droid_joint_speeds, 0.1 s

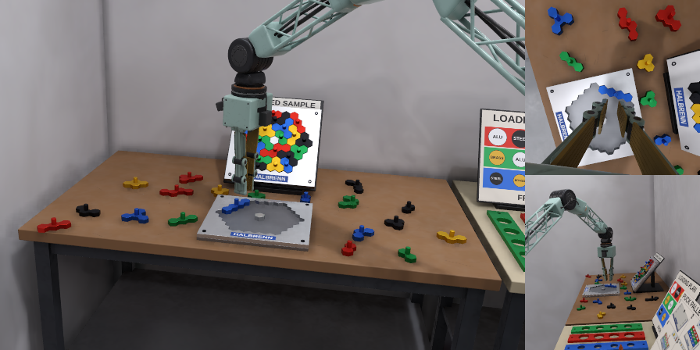R joints -57 51 72 0 56 -12, 544 804 88, 1 1 -100, 94 -35 0, 26. Torso joints 94. Base. Camera -828 617 609, 94 10 -34, 12 -99 5

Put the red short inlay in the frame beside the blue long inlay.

[-0.01, -0.32, 0.75, -0.05, -0.41, 0.13, 0.85, 0.000, 0.000, 0.000, 0.00]
